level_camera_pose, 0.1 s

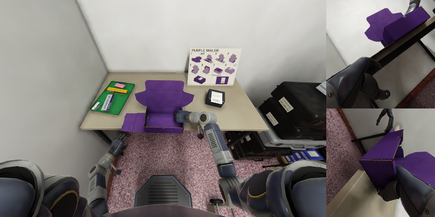R 127 638 417, 8 78 62, -100 8 3, 6, tips 11 39 122, 20 60 124, 4 59 124, -12 59 121, -27 64 109. L -248 739 293, 31 67 68, -26 75 -61, 69, tips 15 -5 124, 21 -89 125, 4 -89 125, -12 -90 121, -27 -88 109. Base. Head 0 52. Camera 1460, 0 79 62, 100 0 0
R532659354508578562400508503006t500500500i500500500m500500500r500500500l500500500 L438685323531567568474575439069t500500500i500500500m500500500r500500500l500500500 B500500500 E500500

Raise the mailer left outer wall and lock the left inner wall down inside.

R531664354507578562401510498000t505509498m500498500 L438685324531567567474574439070l499498499
